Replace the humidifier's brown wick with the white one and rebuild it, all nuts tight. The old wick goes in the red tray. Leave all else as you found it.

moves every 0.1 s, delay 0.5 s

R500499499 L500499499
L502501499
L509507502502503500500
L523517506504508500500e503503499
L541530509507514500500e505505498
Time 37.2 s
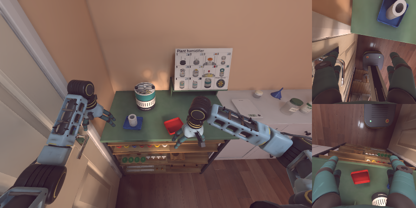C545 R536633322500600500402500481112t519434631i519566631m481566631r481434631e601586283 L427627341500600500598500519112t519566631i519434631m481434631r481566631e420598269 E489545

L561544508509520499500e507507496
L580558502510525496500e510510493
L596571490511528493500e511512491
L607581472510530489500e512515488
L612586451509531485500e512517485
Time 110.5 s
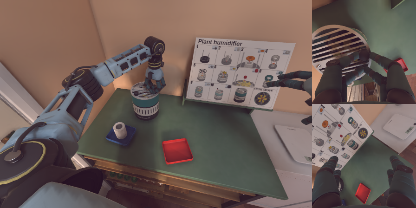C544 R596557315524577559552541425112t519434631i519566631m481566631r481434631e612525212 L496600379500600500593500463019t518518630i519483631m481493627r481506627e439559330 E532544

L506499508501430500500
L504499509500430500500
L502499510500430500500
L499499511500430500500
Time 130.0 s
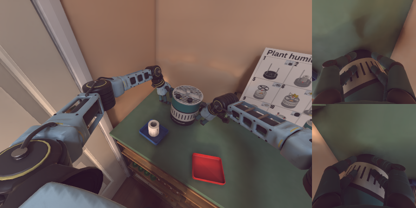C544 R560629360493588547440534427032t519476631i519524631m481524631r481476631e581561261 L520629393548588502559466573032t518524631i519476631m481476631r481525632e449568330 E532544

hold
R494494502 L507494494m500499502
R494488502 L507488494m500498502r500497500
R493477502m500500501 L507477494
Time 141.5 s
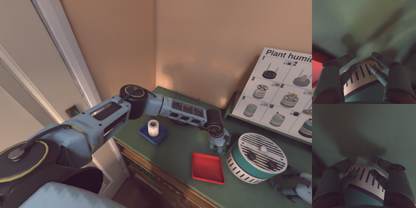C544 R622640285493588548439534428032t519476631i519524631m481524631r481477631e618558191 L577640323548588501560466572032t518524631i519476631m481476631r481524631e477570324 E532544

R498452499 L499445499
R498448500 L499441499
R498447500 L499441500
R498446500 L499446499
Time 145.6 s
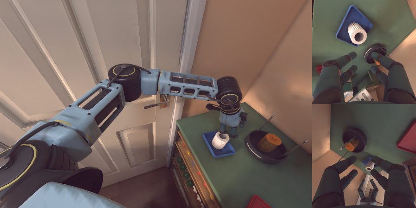C544 R621590285493588547439534428032t519476631i519524631m481524631r481476631e617549183 L577605323548588501560466572032t518524631i519476631m481476631r481524631e474553327 E532544

E413497
E382497
E364496
E359496
E370496
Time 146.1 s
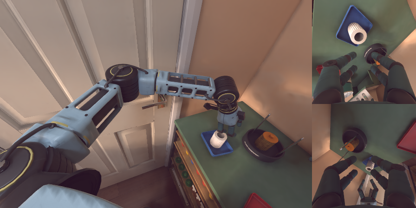C544 R619590290491588547442534426032t519476631i519524631m481524631r481476631e618549188 L574605326548588503557466574032t518524631i519476631m481476631r481524631e470553326 E530544

E394497
E430498
hold
hold
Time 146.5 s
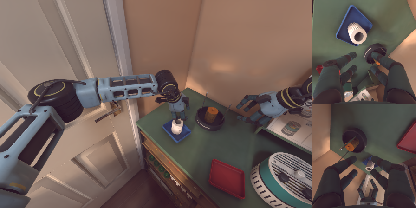C543 R577590338471588538483534408032t519476631i519524631m481524631r481476631e623550247 L520605349541588525517466592032t518524631i519476631m481476631r481524631e428553302 E503543

hold
hold
hold
hold
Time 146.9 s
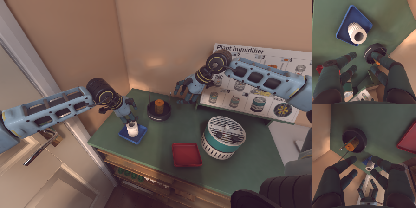C542 R524591361457588522523534409032t519476631i519524631m481524631r481476631e604550298 L468606347527588540477466591032t518524631i519476631m481476631r481524631e404554266 E478542

R491500508507485494500t500502500i500498500m500498500r500502500
R483502517514469489500t500504499i500495499m500494499r500506499
R475503526519454484500t500501500i500499500m500499500r500501500
R471504530521448482500
R469503532522444481500t500499500
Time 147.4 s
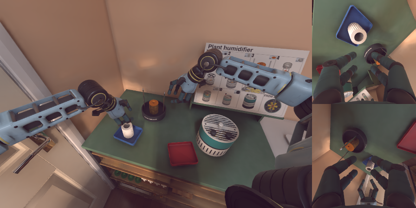C542 R520591362457588521526534410032t519476631i519524631m481524631r481476631e602550301 L464606346526588541474466590032t518524631i519476631m481476631r481524631e403554263 E476542

R469503532522443481500m500501500e452492529
R470503531521442482500
R470503531520441482500
R470503532518441482500
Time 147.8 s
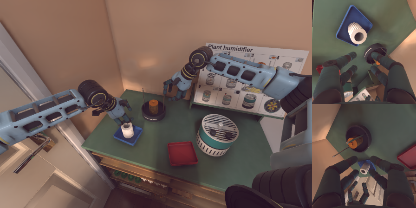C542 R514592368461590519561541432027t519478631i519521630m481521631r481479631e596549307 L464606346525588541474466590032t518524631i519476631m481476631r481524631e403554263 E476542

R469503532517441482500
R471503530515444484500
R474503525512451486500
R483502515508467491500
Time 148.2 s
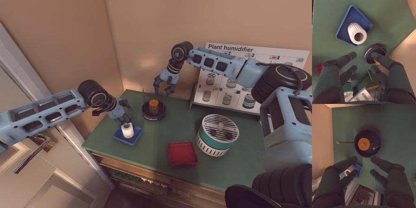C542 R504593380469593517595532497028t519478631i519522631m481522631r481478631e580546317 L464606346525588541474466590032t518524631i519476631m481476631r481524631e403554263 E476542

hold
R498499500503495498500
hold
R500499499501500500500
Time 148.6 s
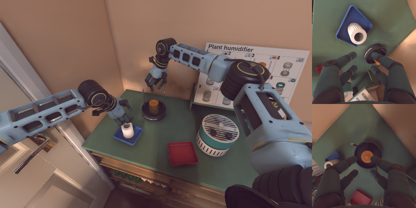C542 R494595391477596515576509564028t519478631i519522631m481522631r481478631e559546323 L464606346525588541474466590032t518524631i519476631m481476631r481524631e403554263 E476542

R500499499
hold
R500499498
hold
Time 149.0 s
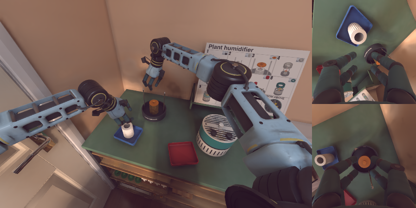C542 R491595394480597515561500579028t519478631i519522631m481522631r481478631e549547324 L464606346526588541474466590032t518524631i519476631m481476631r481524631e403554263 E476542

hold
hold
R500513498
R500527498
R500539498
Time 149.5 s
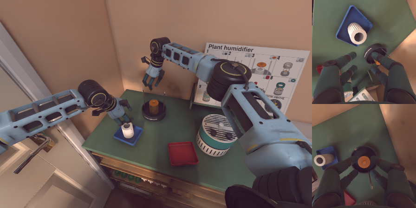C542 R491595394479597516561500579028t519478631i519522631m481522631r481478631e549547324 L464606346526588541474466590032t518524631i519476631m481476631r481524631e403554263 E476542

R501543498
R501544498
R501543497
R500535498
R500526498
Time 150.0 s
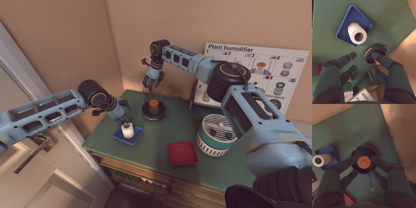C542 R491599394479597516561500579028t519478631i519522631m481522631r481478631e549548324 L464606346526588541474466590032t518524631i519476631m481476631r481524631e403554263 E476542

R500514498
hold
hold
hold
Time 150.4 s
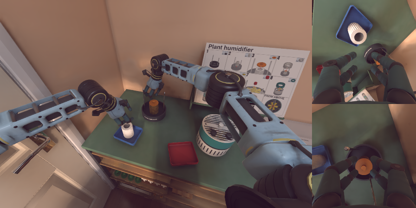C542 R491615394479597515561500579028t519478631i519522631m481522631r481478631e549555324 L464606346526588541474466590032t518524631i519476631m481476631r481524631e403554263 E476542

Rt500504500i500496500m500496500r500504500
hold
Rt500504500i500496500m500496500r500504500
Rt500504500i500496500m500496500r500504500
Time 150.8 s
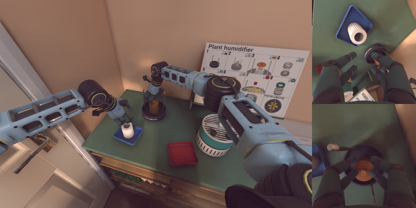C542 R491621394479597516561500579028t519478631i519522631m481522631r481478631e549558324 L464606346526588541474466590032t518524631i519476631m481476631r481524631e403554263 E476542

Rt500504500i500496500m500496500r500504500
Rt500504500i500496500m500496500r500504500
Rt500504500i500496500m500496500r500504500
Rt500504500i500496500m500496500r500504500
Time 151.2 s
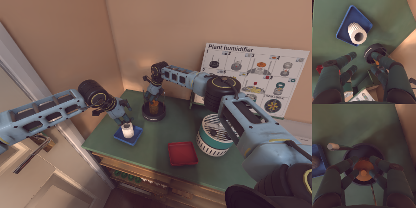C542 R491621394479597516561500579022t519481631i519519631m481520631r481481631e549558324 L464606346526588541474466590032t518524631i519476631m481476631r481524631e403554263 E476542

Rt500504500i500496500m500499500r500499500
Rt500504500i500496500m500501500r500499500
Rt500504500i500496500
Rt500504500i500496500
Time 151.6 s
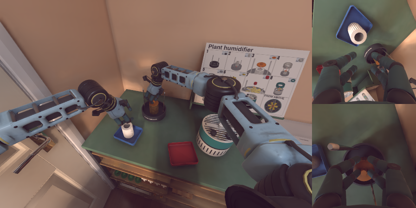C542 R491621394479597516561500579013t519486631i519515631m481516631r481484631e549558324 L464606346526588541474466590032t518524631i519476631m481476631r481524631e403554263 E476542

Rt500504500i500496500
Rt500503500i500496500
Rt500501499i500498499m500498499r500502499
Rt500504498i500493497m500493498r500508498
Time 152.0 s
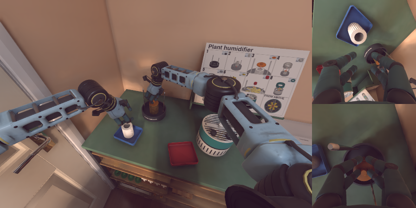C542 R491621394479597516561500579004t519491631i519510631m481515631r481484631e549558324 L464606346526588541474466590032t518524631i519476631m481476631r481524631e403554263 E476542

R500496498t500502499i500496498m500495499r500505499
R500489498r500505499
R500478498t500502499
R500467498
R500459498
R500454498
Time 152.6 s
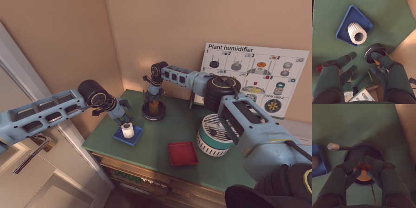C542 R491622394479597516561500579000t519494631i519507631m481514630r481486631e549558324 L464606346526588541474466590032t518524631i519476631m481476631r481524631e403554263 E476542

R500453498
R500453498
R500458498
R500465498
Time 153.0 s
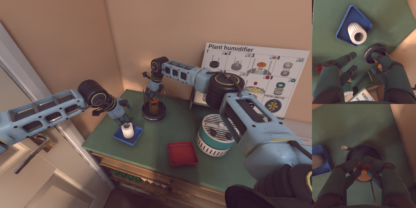C542 R491614394479597516561500579000t519494631i519507631m481515631r481486631e550556324 L464606346526588541474466590032t518524631i519476631m481476631r481524631e403554263 E476542

R500476498
hold
hold
hold
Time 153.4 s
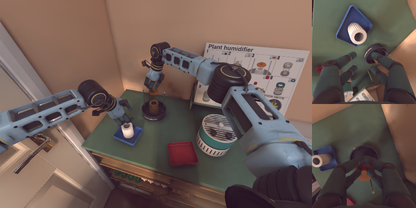C542 R491598394479596516561500579000t519494631i519507631m481515631r481486631e550549324 L464606346526588541474466590032t518524631i519476631m481476631r481524631e403554263 E476542

hold
R500499498
R500499496 L500497498
R501498483501499500500e516495500 L500485498
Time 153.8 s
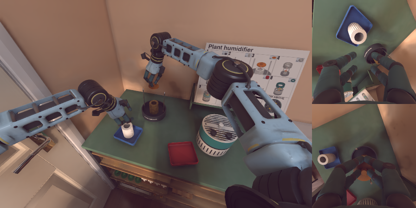C542 R491590394479597516561500579000t519494631i519507631m481515631r481486631e549545324 L464606346526588541474466590032t518524631i519476631m481476631r481524631e403554263 E476542

R503496467501498500500 L500470499
R505495448500496500500 L500459499
R507493437499495500500 L500459498
R507493431499495500500 L500471498
R506494431499495500500
R505494438499495500500
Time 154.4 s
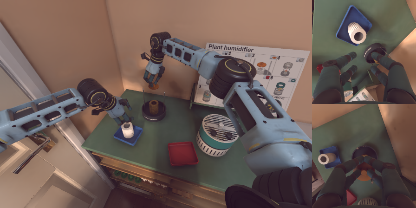C542 R491590391479596516561500579000t519494631i519507631m481515631r481486631e550544323 L464603346526588541474466590032t518524631i519476631m481476631r481524631e403553263 E476542

R504495448498495499500
R503497467
R501498483
Ri500497498
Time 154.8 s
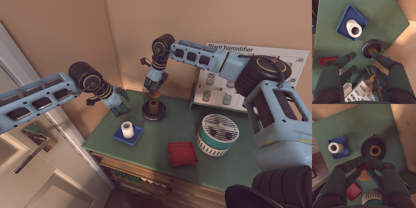C542 R493588371478596516557499582000t519494631i519507631m481515631r481486631e567542321 L464591346525588541474466590032t518524631i519476631m481476631r481524631e403547263 E476542

hold
hold
L500499498 B500500499
B500498491
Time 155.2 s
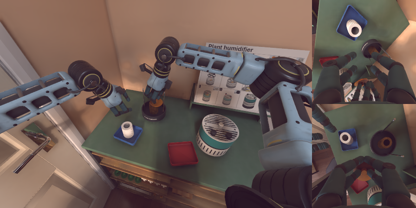C542 R495587355478596515553499585000t519494631i519507631m481515631r481486631e577542318 L464590346526588541474466590032t518524631i519476631m481476631r481524631e403547263 E476542

Ri500497499 B500495475
B500491458
B501488444
B501486435
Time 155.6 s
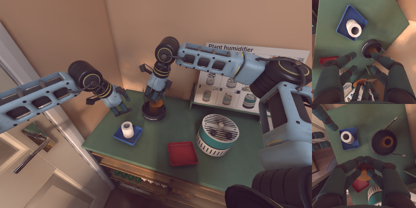C542 R495587355478597514553500585000t519494631i519507630m481515631r481486631e577542318 L464591346526588541474466590032t518524631i519476631m481476631r481524631e403547263 E476542

B500486431
B500487433
B500488442
B500491455
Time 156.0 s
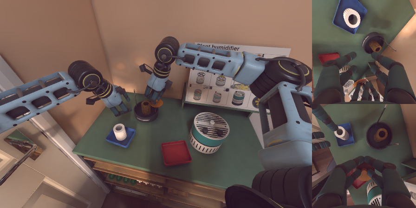C542 R495587355479597514553500585000t519494630i519507630m481515631r481486631e576542319 L464591346526588541474466590032t518524631i519476631m481476631r481524631e403547261 E476542

Ri500496498 B500494471
hold
B500500497
Ri500496499 B500500499
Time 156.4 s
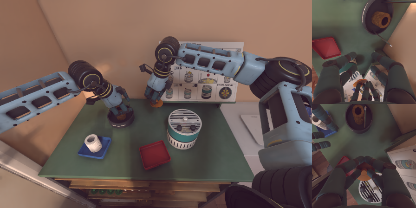C542 R495587354478597514553500585000t519494630i519508630m481515631r481486631e574542318 L464591346525588541474466590032t518524631i519476631m481476631r481524631e401547260 E476542

B501499496
R502500499 B501499494
B501498491
Ri500497498 B500498490
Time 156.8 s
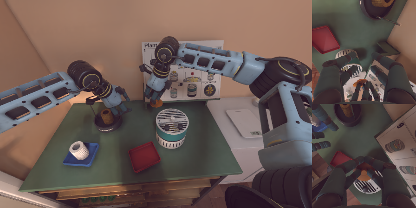C542 R494587355478597514553500585000t519494630i519507630m481515631r481486631e576542317 L464591346525588541474466590032t518524631i519476631m481476631r481524631e402547263 E476542

B501498488
B501498487
Ri500497499 B501497486
B501497485
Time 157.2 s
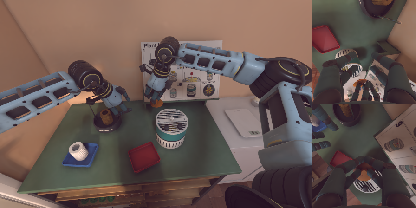C542 R495587355478597514553500585000t519494631i519507631m481515631r481486631e577542318 L464591346526588541474466590032t518524631i519476631m481476631r481524631e403547263 E476542

B501497483
B501497482
Ri500496498 B502497482
B502497482
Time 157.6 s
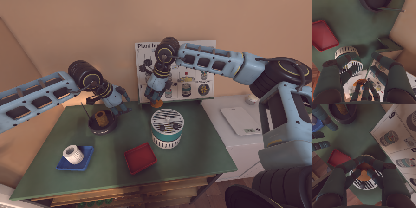C542 R495587355478597514553500585000t519494630i519507630m481515631r481486631e577542318 L464590346526588541474466590032t518524631i519476631m481476631r481524631e403547263 E476542

B501496482
Ri500496499 B501496482
B502497482
B502497483
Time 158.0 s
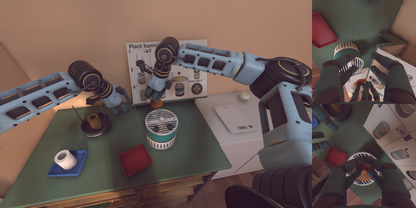C542 R495587355478597514553500585000t519494630i519508630m481515631r481486631e576542318 L464591346526588541474466590032t518524631i519476631m481476631r481524631e403547262 E476542

B501497483
Ri500497498 B501497484
B501497485
B501497486
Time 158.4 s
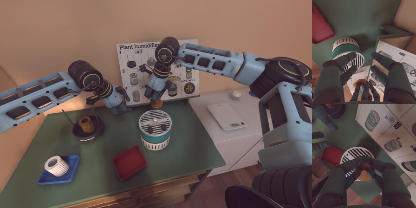C542 R495587355478597514553500585000t519494630i519507630m481515631r481486631e576542318 L464591346526588541474466590032t518524631i519476631m481476631r481524631e403547262 E476542

Ri500497499 B501498487
B501498489
B501498491
B501498493
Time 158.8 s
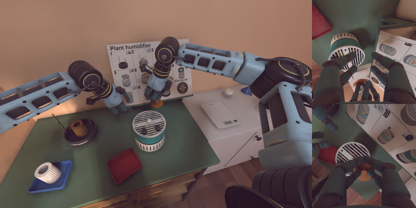C542 R495587355478597514553500585000t519494630i519507630m481515631r481486631e577542318 L464591346526588541474466590032t518524631i519476631m481476631r481524631e403547262 E476542

Ri500496498 B500499494
B500499496
B500500497
Ri500496499 B501499494
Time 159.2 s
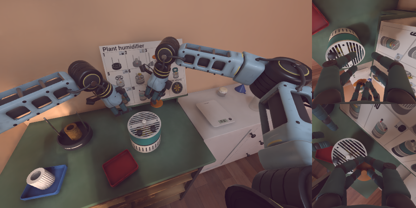C542 R495587355478597514553500585000t519494630i519508630m481515631r481486631e577542318 L464591346526588541474466590032t518524631i519476631m481476631r481524631e403547262 E476542

B501497481
B502494467
B503493461
Ri500497498 B503494469
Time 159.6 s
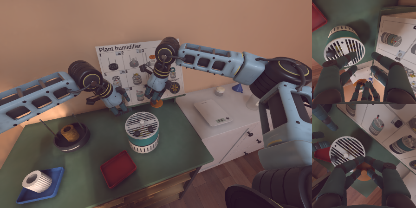C542 R495587355478597514553500585000t519494630i519507630m481515631r481486631e577542318 L464591346525588541474466590032t518524631i519476631m481476631r481524631e403547263 E476542

hold
hold
Ri500497499
hold
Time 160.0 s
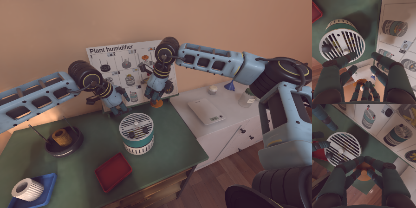C542 R495587355479597514553500585000t519494630i519507631m481515631r481486631e576542319 L464591346526588541474466590032t518524631i519476631m481476631r481524631e403547261 E476542

hold
hold
Ri500496498
hold
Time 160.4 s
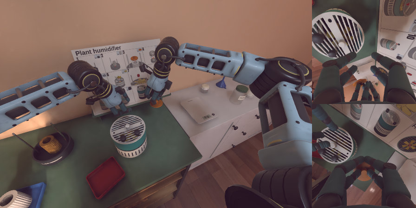C542 R495587354478597514553500585000t519494630i519507630m481515631r481486631e577542317 L464591346525588541474466590032t518524631i519476631m481476631r481524631e403547262 E476542

Ri500496499
hold
hold
hold
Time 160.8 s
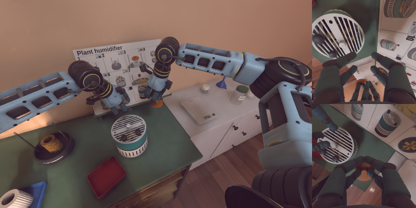C542 R495587355478597514553500585000t519494630i519508630m481515631r481486631e577542318 L464591346525588541474466590032t518524631i519476631m481476631r481524631e403547263 E476542

E503500
E521500
E552502
E587503
E616505
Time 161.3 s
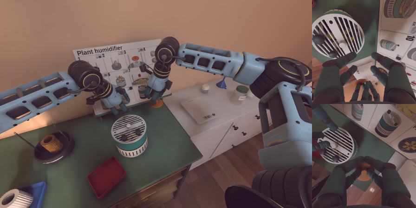C542 R495587355478597514553500585000t519494630i519507631m481515631r481486631e577542318 L464591346526588541474466590032t518524631i519476631m481476631r481524631e403547263 E476542

E634505
Ri500497498 E636505
E623505
E595504
